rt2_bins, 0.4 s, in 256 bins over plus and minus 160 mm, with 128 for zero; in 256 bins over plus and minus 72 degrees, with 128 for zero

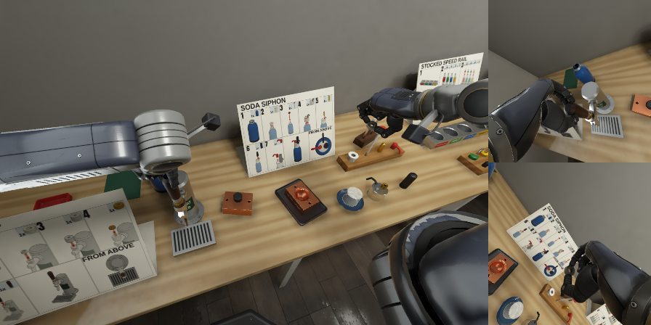R 421 -459 376, 27 -20 -94, 94 27 21, 9, tips 17 30 107, 18 62 108, 6 45 64, -10 42 58, -22 41 52. L 449 54 320, 0 0 -100, -89 -46 0, 24, tips 15 -27 124, 23 -66 125, 5 -66 125, -10 -42 56, -22 -42 51. Base. Head -17 49. Camera 107 -26 726, 63 -20 -75, -30 -95 0

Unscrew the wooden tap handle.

0 128 128 128 128 128 128 242 128 128 128 128 128 128 128 128 128 128 128 128 128 128 128 128 128 129 128 127 170 227 128 139 132 129 123 129 128 123 130 128 128 128 128 128 128 128 128 128 128 128
